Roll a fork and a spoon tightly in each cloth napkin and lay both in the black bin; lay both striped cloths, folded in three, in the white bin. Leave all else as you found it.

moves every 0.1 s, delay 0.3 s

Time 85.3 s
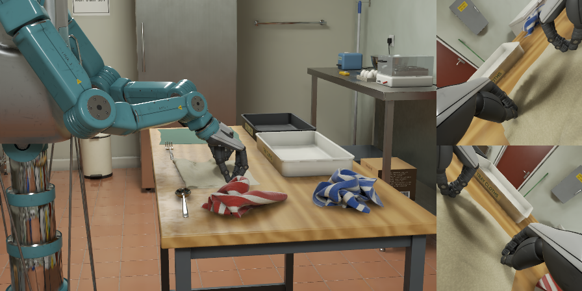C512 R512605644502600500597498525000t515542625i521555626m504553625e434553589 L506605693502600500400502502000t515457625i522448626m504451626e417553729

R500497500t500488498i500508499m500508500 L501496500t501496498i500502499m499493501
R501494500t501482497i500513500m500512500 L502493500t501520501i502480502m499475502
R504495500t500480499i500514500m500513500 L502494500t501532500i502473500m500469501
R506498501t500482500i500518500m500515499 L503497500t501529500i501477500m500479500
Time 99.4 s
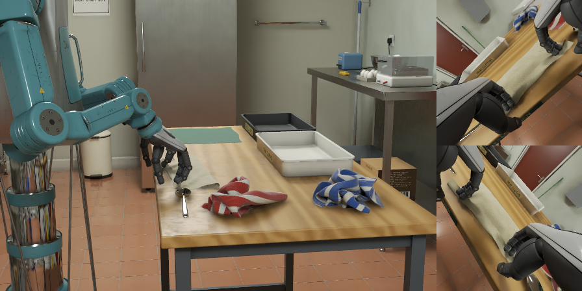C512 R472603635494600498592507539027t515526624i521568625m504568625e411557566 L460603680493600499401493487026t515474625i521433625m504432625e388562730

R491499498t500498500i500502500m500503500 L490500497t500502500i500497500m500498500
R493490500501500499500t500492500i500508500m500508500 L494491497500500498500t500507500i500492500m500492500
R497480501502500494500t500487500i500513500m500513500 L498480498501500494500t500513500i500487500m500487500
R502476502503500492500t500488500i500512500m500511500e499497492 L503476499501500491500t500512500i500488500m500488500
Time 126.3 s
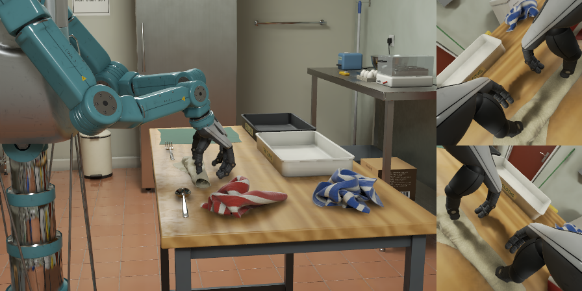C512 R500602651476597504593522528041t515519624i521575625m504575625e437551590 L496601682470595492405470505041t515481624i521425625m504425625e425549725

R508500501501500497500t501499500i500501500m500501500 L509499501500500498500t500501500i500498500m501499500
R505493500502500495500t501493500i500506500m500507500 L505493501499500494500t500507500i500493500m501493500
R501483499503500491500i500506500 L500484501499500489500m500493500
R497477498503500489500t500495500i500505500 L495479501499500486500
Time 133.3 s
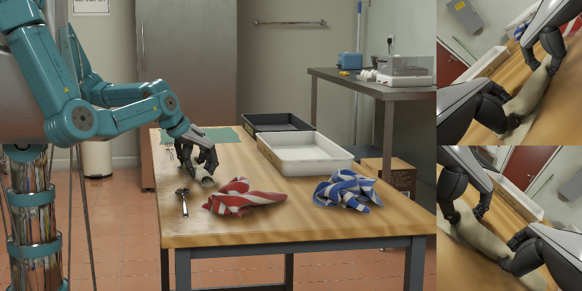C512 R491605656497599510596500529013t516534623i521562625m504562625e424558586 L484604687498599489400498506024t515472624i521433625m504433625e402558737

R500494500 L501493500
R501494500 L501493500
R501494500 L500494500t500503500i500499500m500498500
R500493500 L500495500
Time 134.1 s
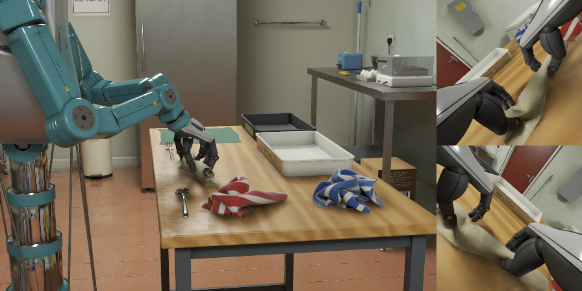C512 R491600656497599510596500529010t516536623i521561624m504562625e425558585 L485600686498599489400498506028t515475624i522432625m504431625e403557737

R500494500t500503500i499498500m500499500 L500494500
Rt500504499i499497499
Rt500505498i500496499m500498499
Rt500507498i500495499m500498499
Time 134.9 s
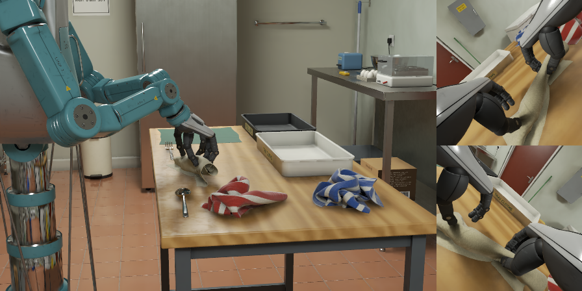C512 R491597656497599510596500529004t516540622i521558624m504560624e425558585 L485597686497599489400498506028t515475624i522432625m504431625e404557738

Rt500506498i499494498
Rt500507498m500498500
Rt499494502i500503501m500498501
Rm500497501
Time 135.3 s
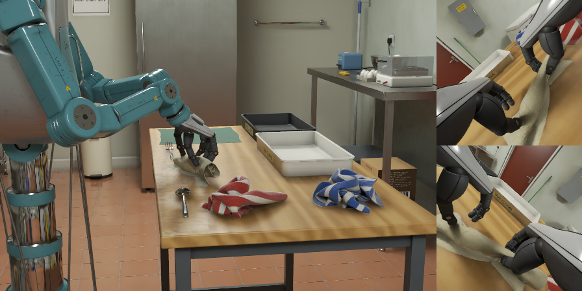C512 R491597656497599510596500529002t516541622i521558625m504558624e425558585 L485597686497599489400498506028t515475624i522432625m504431625e404557738

Rm500496501
Rm500495500 L499499501500499500500t500506500i500493500m500494500
Rm500495500 L498499503501497500500t500512500i500488500m500488500
Rm500495500 L496499504501495500500t500516500i500484500m500484500
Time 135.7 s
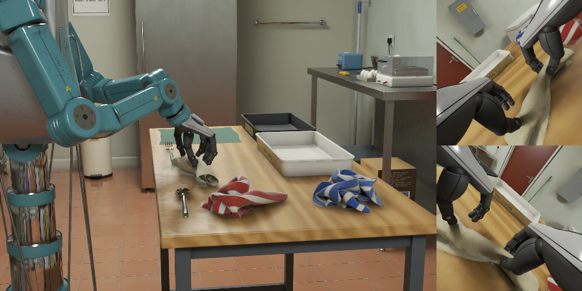C512 R491597656497599510596500529007t515535624i521561625m504555625e425558585 L485597686497599489400498506028t515475624i522432625m504431625e404557738

Rm500495500 L495500504501494499500t500514500i500487500m500487500
Rt501504499i500497499m500499499 L495500504501494499500
Rt501510497i500493498m500499498 L495499504501495500500
Rt501514496i500491497m500498498 L495499504500495500500
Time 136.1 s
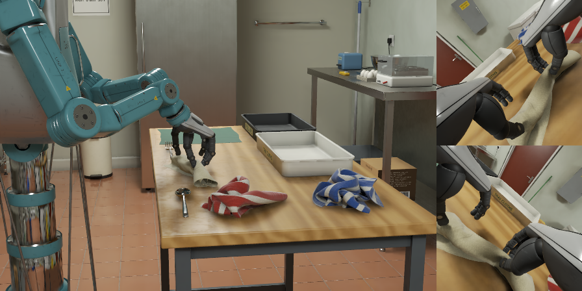C512 R491597656497599510596500529005t515535624i521561625m504549626e425558585 L484597688499600490400499499059t515490624i522416625m504415625e402558737

L495500504500495500500
L495500503501495500500
Ri499496499 L495499503501495500500
Rm500495498 L495499504501494500500
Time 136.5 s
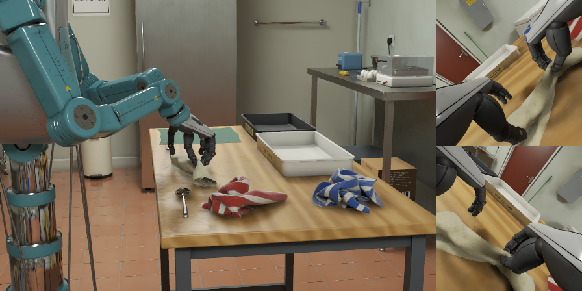C512 R491597656497599510596500529000t516540623i521555624m504550625e425558585 L481597690500600490400499492066t515494624i522413625m504413625e399559737

Rt500509497 L495499504501494500500
Ri500495499 L496500504501495500500
Rt501510497 L496500504501495500500
Ri500495498 L496501503501496500500
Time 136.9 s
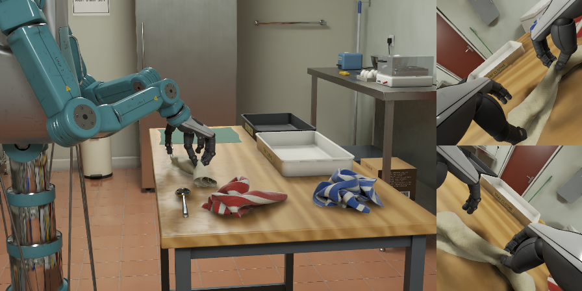C512 R491597656497599510596500529000t516541623i521555624m504550625e425558585 L479596691501600492401499483066t515494624i522413625m504413625e397560736

Ri500495498m501495498 L498504501500498500500
Rt500511496i499494498m501494497 L500507500
L500509500
L500509500
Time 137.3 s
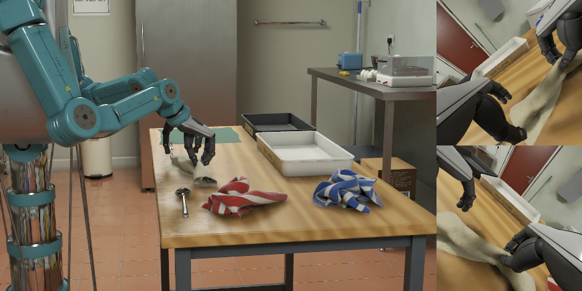C512 R491597656497599510596500529000t516541624i521555624m504550626e425558585 L478597693501600493402500478066t515494624i522413625m504413625e396560735

L500509499
L500509499
L500508500
L500507501
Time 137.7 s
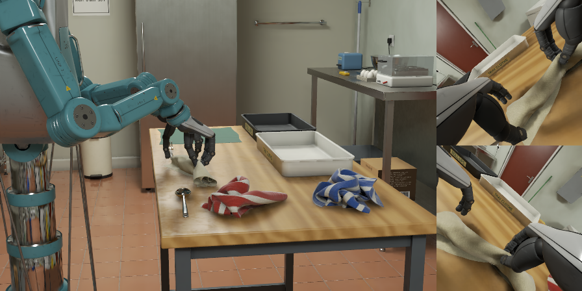C512 R491597656497599510596500529000t516541624i520555625m504550626e425558585 L478600692501600493402499478066t515494624i522413625m504413625e395560735

L499506500
L500505500
L500504500
Le502499502
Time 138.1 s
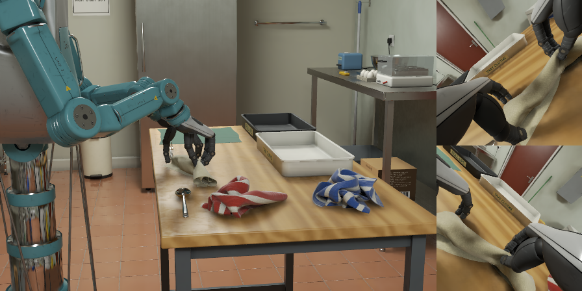C512 R491597656497599510596500529000t516541624i520555625m504550626e425558585 L478604692501600493402499478066t515494624i522413625m504413625e394561734

hold
hold
hold
Lt500493500i500506500m500505500
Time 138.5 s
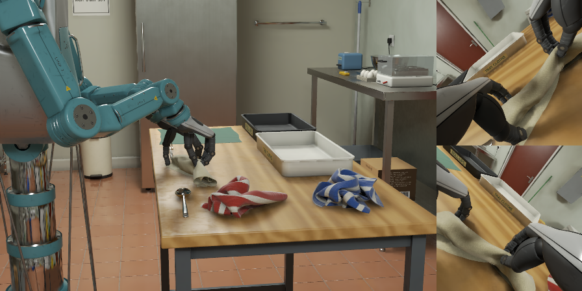C512 R491597656497599510596500529000t516541624i520555625m504550626e425558585 L478605693501600493402499478066t515494624i522413625m504413625e395560735

hold
Lt500494500i500506500m500505500
Lt500495500i500505500m500505500
Lt500496500i500505500m500505500
Lt500496500i500505500m500505500
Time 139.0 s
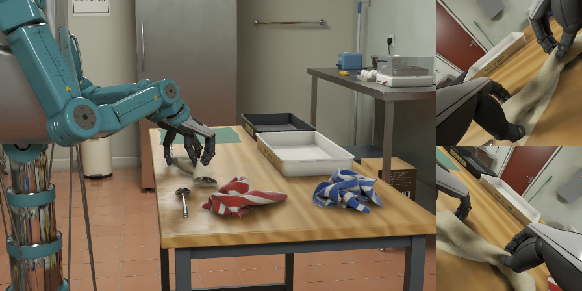C512 R491597656497599510596500529000t516541624i520555625m504550626e425558585 L478605692501600493402499478055t515488624i522418625m504417625e395560735

Lt500496500i500505500m500505500
Lt500496500i500505500m500505500
Li500504500m500505500
Lt500496500i500504500m500505500
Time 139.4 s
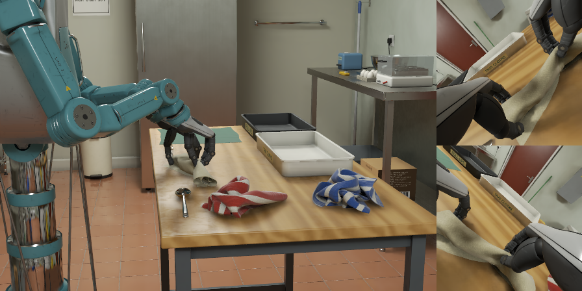C512 R491597656497599510596500529000t516541624i520555625m504550626e425558585 L478605692501600493402499478044t515483624i522424625m504424625e395560735

Li500504500m500505500
Lt500496500i500504500m500505500
Lt500496500i500504500m500505500
Lt500496500i500504500m500505500
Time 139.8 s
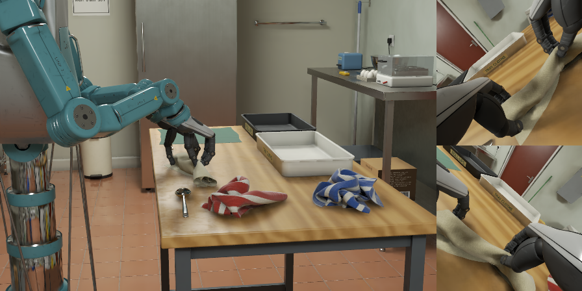C512 R491597656497599510596500529000t516541624i520555625m504550626e425558585 L478605692501600493402499478034t515479624i521430625m504430625e395560735

Lt500496500i500504500m500505500
Lt500496500i500504500m500505500
Lt500496500i500504500m500505500
Lt500496500i500505500m500505500
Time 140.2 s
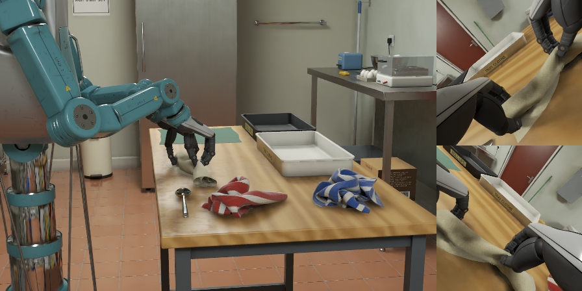C512 R491597656497599510596500529000t516541624i520555625m504550626e425558585 L478605692501600493402499478024t515475624i521435625m504436625e395560735

Lt500496500i500505500m500506500
Lt500496500i500505500m500506500
Lt499496500i500505500m500506500
Lt499495500i500505500m500506500
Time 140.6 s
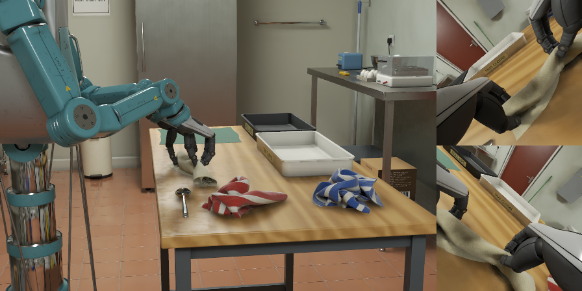C512 R491597656497599510596500529000t516541624i520555625m504550626e425558585 L478605692501600493402499478014t516470624i522440625m504442626e395560735

Lt500495500i500506500m500506499
Lt500495500i500506500m500506499
Lt500494500i499506499
Lt500494499i499507498
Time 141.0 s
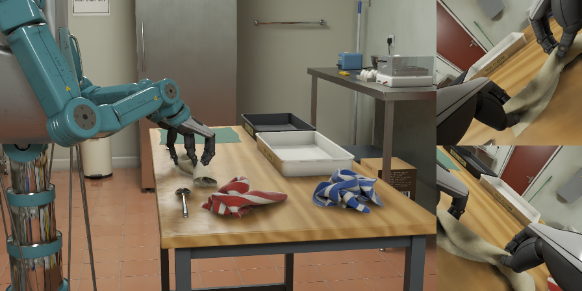C512 R491597656497599510596500529000t516541624i520555625m504550626e425558585 L478604692501600493402499478003t515466625i522446626m504449626e395560735

Lt500496499i499504499
Lt501489497i499509497m501505498
Lt501482494i499512495m501508496
Lt502478492i498515494m501509496
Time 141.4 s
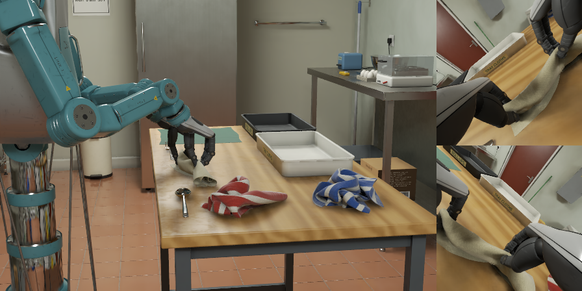C512 R491597656497599510596500529000t516541624i520555625m504550626e425558585 L478604692501600493402500478000t515465625i521449626m504451626e395560735

hold
Lt502478492
Lm500508495
hold
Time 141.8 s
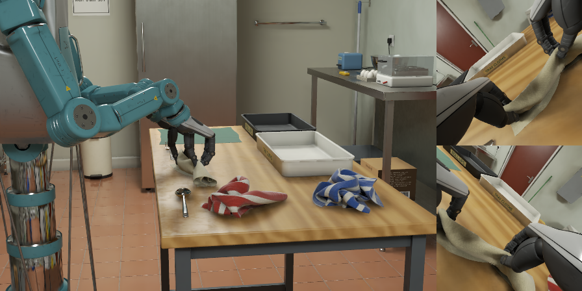C512 R491597656497599510596500529000t516541624i520555625m504550626e425558585 L478604692501600493402500478000t514464625i517450625m505452626e395560735

hold
hold
Lm502507496
hold
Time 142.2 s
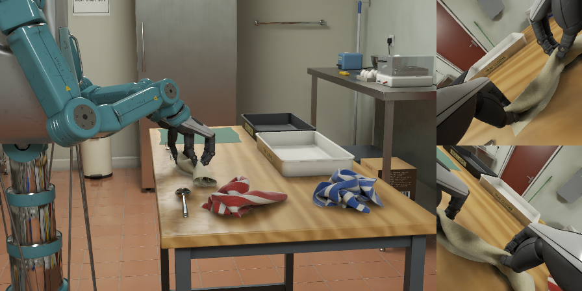C512 R491597656497599510596500529000t516541624i520555625m504550626e425558585 L478604692501600493402500478000t514464625i517450625m503453626e395560735

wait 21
R500501500t500507497i500497498m500498498
R500502500t499492501i501510501m500512501
R500502500t499475501i501524501m500531502
R500502500t499470501i500528501m500532500
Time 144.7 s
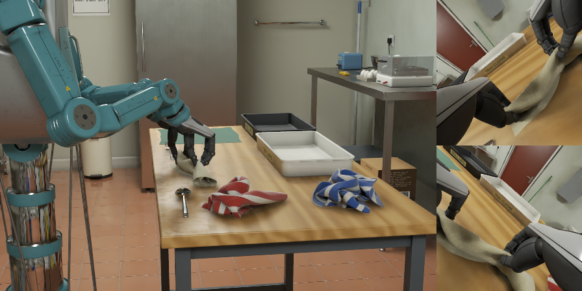C512 R491597656497599510596500529000t516541624i520555625m504550626e425558585 L478604692501600493402500478000t514464625i517450625m504452626e395560735

R500503500t500477500i500519500
hold
R500502500
Rt500498500
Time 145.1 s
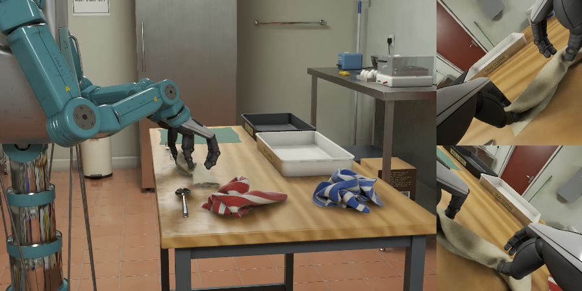C512 R491598655497599510596500529048t515517625i521580626m504579626e425558585 L478604692501600493402500478000t514464625i517450625m504452626e395560735

R501498497499499499500
R502493494
R503492491499499500500
R504494490499498500500e506495489
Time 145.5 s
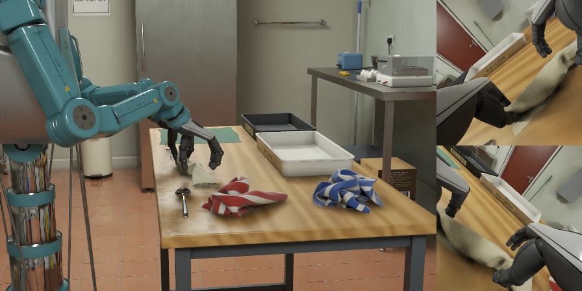C512 R491599655497599510596500529059t515509624i521584626m504584625e425558585 L478604692501600493402500478000t514464625i517450625m504452626e395560735

R505496488
R504497488499499500500
R504498488499499500500
R504498488499498500500
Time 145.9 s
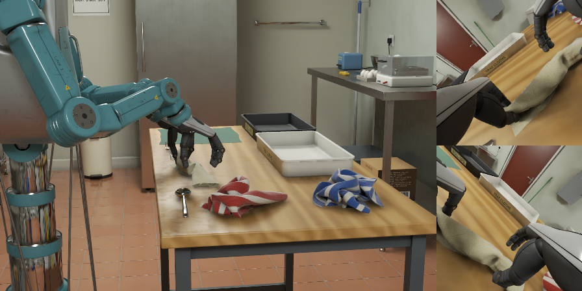C512 R492596651497600509595500531060t515509624i521584626m504584625e427556581 L478604692501600493402500478000t514464625i517450625m504452626e395560735

R505499487
R504499487499499499500
R504500488499499499500
R504500488499499500500
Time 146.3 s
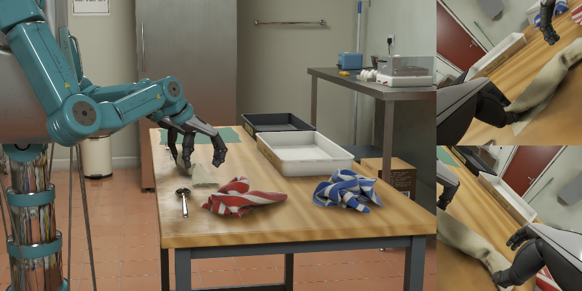C512 R494595646497600507594500533060t515509624i521584626m504584625e427555577 L478604692501600493402500478000t514464625i517450625m504452626e395560735

R504500488499498500500
R504500488
R502501492499499500500
hold
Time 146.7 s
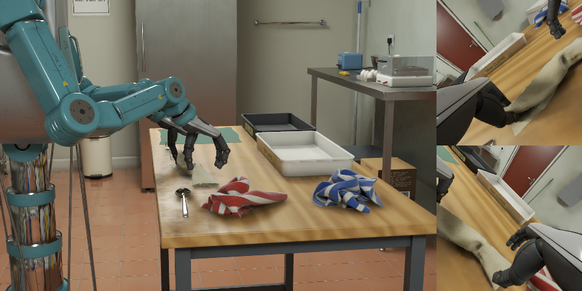C512 R496595641498600506594500535060t515509624i521584626m504584625e427554573 L478604692501600493402500478000t514464625i517450625m504452626e395560735

R500500500
hold
R500500501500501500500t500501500
R501504501500502500500m500499500
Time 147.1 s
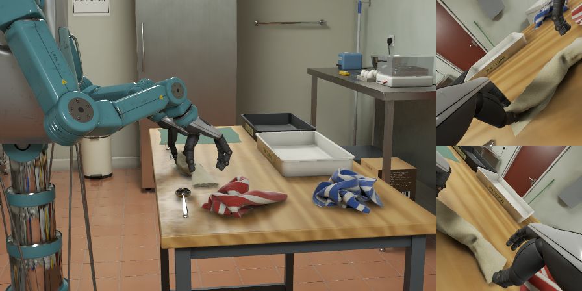C512 R496595638498600505593500536060t515509624i521584626m504584625e427553571 L478604692501600493402500478000t514464625i517450625m504452626e395560735

R501507501500504501500
R501509501500505501500t500505500i500497500m500498500
R501510502500505501500t500502500i500498500
R501510501499505501500t500504500i500497500m500498500
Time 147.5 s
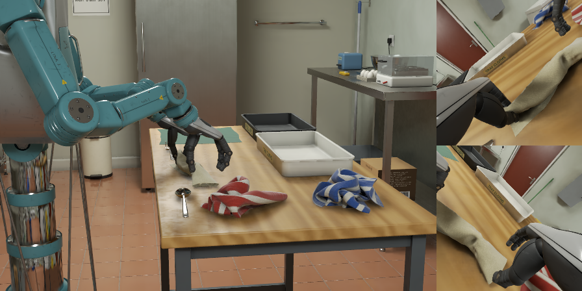C512 R497596638498600505594501533059t515510624i521584626m504584625e427554573 L478604692501600493402500478000t514464625i517450625m504452626e395560735

R501509501499505501500t500501500i500499500
R501509500500505501500
R500509500500504501500
R500508500500504501500i500499500m500499500
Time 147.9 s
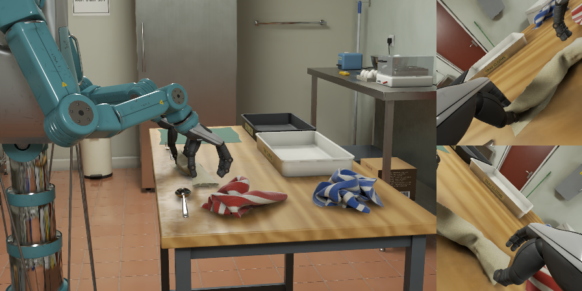C512 R497600639496600504597502526053t515513625i521581626m504582625e426555576 L478604692501600493402500478000t514464625i517450625m504452626e395560735

R500506501500503500500i500499500
R501504500500502500500t500504500i500497500m500498500
R500503500499502500500t500502500i500498500m500498500
R499502500t500503500i500498500
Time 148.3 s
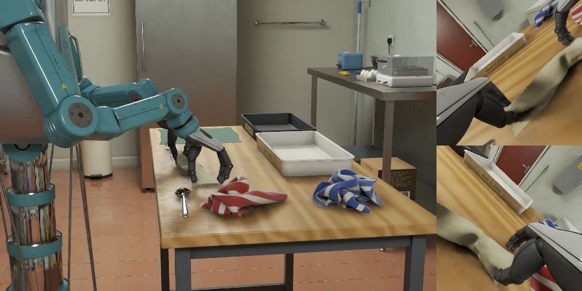C512 R497604639496600505598503520052t515513625i521581626m504581625e425556578 L478604692501600493402500478000t514464625i517450625m504452626e395560735

R498501500500500501500t500508499i500494499m500496499
R498500499t500504500i500495500m500495500
R498500499t500505500i500496500m500497500
R497500499t501511498i500492499m500495499
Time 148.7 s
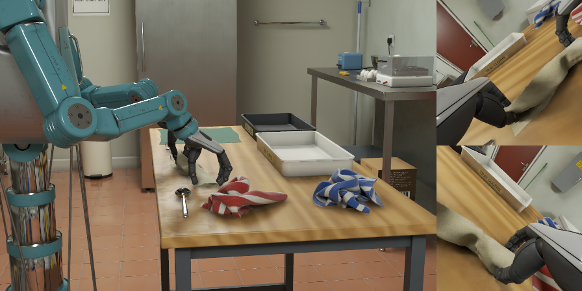C512 R497605639495600504598504519045t515518624i521577625m504578625e425556578 L478604692501600493402500478000t514464625i517450625m504452626e395560735

R497500500t501518496i500488497m500493498
R497501500t501516496i500489498m500493499
R497501500500500501500t500511497i500492498m500494499
R497500499t500506499i500494500m500495500
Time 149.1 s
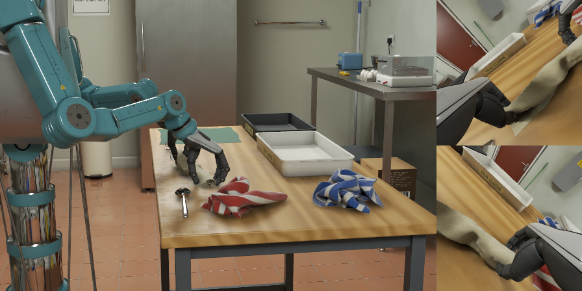C512 R496604638495600504598504519024t516530623i521567624m504572624e424557578 L478604692501600493402500478000t514464625i517450625m504452626e395560735

R498500499t500505499i500495499m500495499
R498500499t501505499i499495499m500496500
R497500500t501505499i499495499m500496500
R497501500499500501500t501505499i500495499m500497500
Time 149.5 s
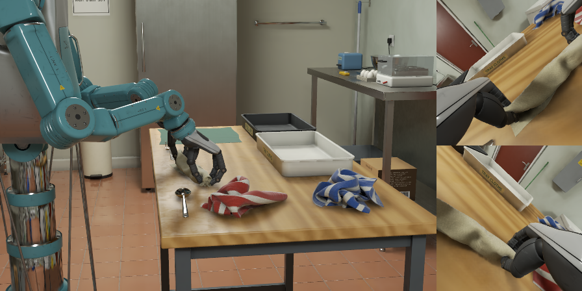C512 R494605638494600504598505519007t516540620i521559623m504564623e424557577 L478604692501600493402500478000t514464625i517450625m504452626e395560735

R497501500t501506499i500494499m500497500
R498500499t501506498i500493498m500497499
R497501499t501507498m500497500
Ri499492498m500497500
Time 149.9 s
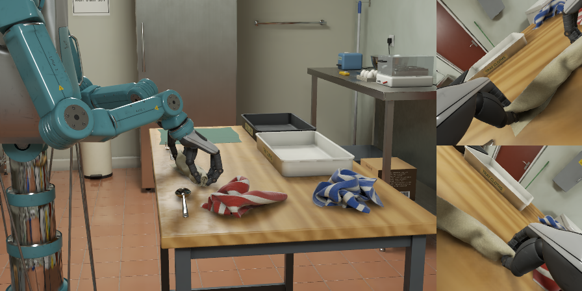C512 R493604638493600504598506519003t516542621i521558623m504561623e423557577 L478604692501600493402500478000t514464625i517450625m504452626e395560735

Rt501508498
Rt501509497i500491497m500496499
Ri500491497
Rt501510497
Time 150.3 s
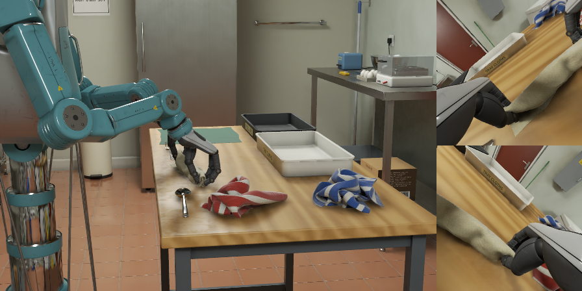C512 R492604638493600504598506519002t516541622i520557624m504559624e423557577 L478604692501600493402500478000t514464625i517450625m504452626e395560735

hold
Ri499491497m500496499
Rt501511496i499490497
hold
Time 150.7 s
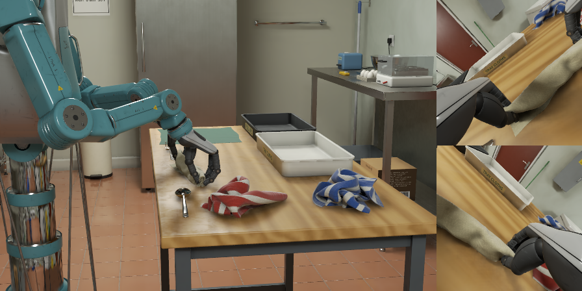C512 R492604638493600504598506519001t515542622i521557624m504558624e423557577 L478604692501600493402500478000t514464625i517450625m504452626e395560735

Ri500489496m501495498
hold
hold
hold
